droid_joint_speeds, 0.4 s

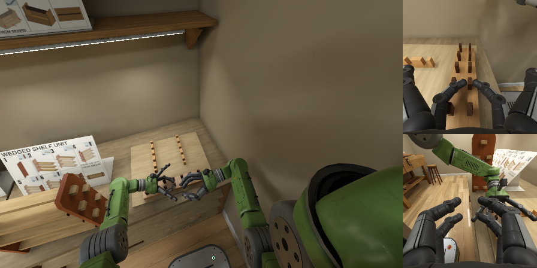R joints 15 -39 72 47 118 -128 32, 381 -38 985, 0 97 -26, 100 0 0, 30, tips 18 -23 146, 18 23 146, -18 23 146, -18 -23 146. L joints 6 4 39 22 98 -103 7, 494 9 863, 0 -91 -40, -100 1 -1, 126, tips 18 102 129, 18 -101 130, -18 -13 147, -18 13 147. Torso joints 806. Base. Head -18 48. Camera 108 -25 1651, 64 -21 -74, -31 -95 0

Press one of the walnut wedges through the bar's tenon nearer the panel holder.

[0.00, 0.00, 0.00, 0.00, 0.00, 0.00, 0.00, 0.77, 0.000, 0.000, 0.000, 0.000, 0.000, 0.000, 0.000, 0.000, 0.000, 0.000, 0.000, 0.000, -0.01, 0.03, -0.04, -0.01, -0.01, 0.02, -0.02, 0.00, 0.000, 0.000, 0.000, 0.000, 0.000, 0.000, 0.000, 0.000, 0.000, 0.000, 0.000, 0.000, 0.000, 0.000, 0.000, 0.000, 0.00, 0.00]
